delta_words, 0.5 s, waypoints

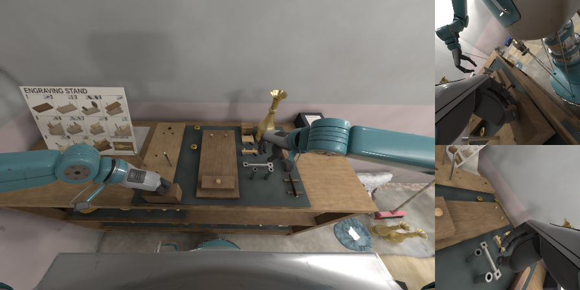R 174 427 288, 0 100 0, -41 0 91, 20, tips 15 30 125, 24 65 126, 6 64 125. L -201 474 183, 0 99 17, -100 0 2, 13, tips 15 -32 125, 25 -59 126, 6 -61 125. Base. Head 0 52. Camera 580, 0 79 61, 100 0 0

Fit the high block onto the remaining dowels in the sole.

R right 0 close 1t500499500i500499500m500499500 L right 1 up 17 away 2 cw 1 close 13t501488497i498506498m500505497 B500500500
